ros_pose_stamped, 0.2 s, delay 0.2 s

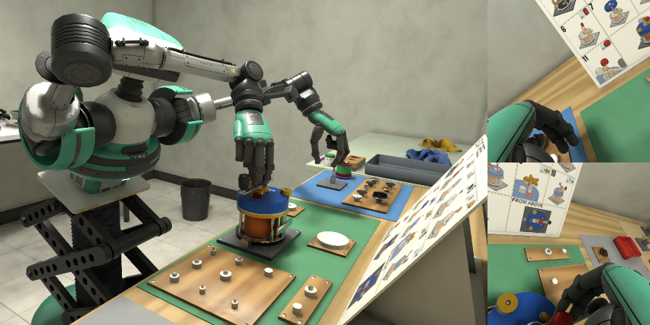R 590 -61 144, -1 0 -100, 69 -72 0, 17, tips 6 30 123, 24 64 125, 6 62 125, -10 41 57, -22 41 52. L 637 235 132, 0 0 -100, -100 -9 0, 29, tips 15 -24 124, 24 -69 125, 6 -69 125, -10 -40 66, -22 -40 59. Base. Camera 923 -683 356, -49 83 -25, 85 52 5
right_pose: {position: {x: 0.5896, y: -0.0606, z: 0.1438}, orientation: {x: 0.928, y: 0.373, z: -0.003, w: 0.000}}
right_gripper: {position: 0.0173}
right_thumb: {thumb_x: 0.0061, thumb_y: 0.0304, thumb_z: 0.1233}
right_index: {index_x: 0.0243, index_y: 0.0638, index_z: 0.1249}
right_middle: {middle_x: 0.0058, middle_y: 0.0618, middle_z: 0.1246}
right_ring: {ring_x: -0.0099, ring_y: 0.0409, ring_z: 0.0572}
right_little: {little_x: -0.0220, little_y: 0.0410, little_z: 0.0522}
left_pose: {position: {x: 0.6367, y: 0.2347, z: 0.1316}, orientation: {x: -0.737, y: 0.676, z: 0.000, w: 0.001}}
left_gripper: {position: 0.0292}
left_thumb: {thumb_x: 0.0149, thumb_y: -0.0245, thumb_z: 0.1242}
left_index: {index_x: 0.0237, index_y: -0.0687, index_z: 0.1250}
left_middle: {middle_x: 0.0065, middle_y: -0.0686, middle_z: 0.1250}
left_ring: {ring_x: -0.0101, ring_y: -0.0401, ring_z: 0.0663}
left_little: {little_x: -0.0218, little_y: -0.0395, little_z: 0.0592}
base: {forward: 0.0000, left: 0.0000, turn_left: 0.000}

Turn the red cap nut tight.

right_pose: {position: {x: 0.5895, y: -0.0588, z: 0.1437}, orientation: {x: 0.749, y: 0.662, z: -0.001, w: -0.004}}
right_gripper: {position: 0.0304}
right_thumb: {thumb_x: 0.0139, thumb_y: 0.0232, thumb_z: 0.1238}
right_index: {index_x: 0.0244, index_y: 0.0691, index_z: 0.1249}
right_middle: {middle_x: 0.0065, middle_y: 0.0700, middle_z: 0.1248}
right_ring: {ring_x: -0.0099, ring_y: 0.0407, ring_z: 0.0602}
right_little: {little_x: -0.0210, little_y: 0.0393, little_z: 0.0543}
left_pose: {position: {x: 0.6367, y: 0.2348, z: 0.1315}, orientation: {x: -0.737, y: 0.676, z: 0.000, w: 0.001}}
left_gripper: {position: 0.0293}
left_thumb: {thumb_x: 0.0151, thumb_y: -0.0239, thumb_z: 0.1249}
left_index: {index_x: 0.0237, index_y: -0.0688, index_z: 0.1249}
left_middle: {middle_x: 0.0060, middle_y: -0.0691, middle_z: 0.1259}
left_ring: {ring_x: -0.0102, ring_y: -0.0402, ring_z: 0.0664}
left_little: {little_x: -0.0212, little_y: -0.0395, little_z: 0.0584}
base: {forward: 0.0000, left: 0.0000, turn_left: -0.001}
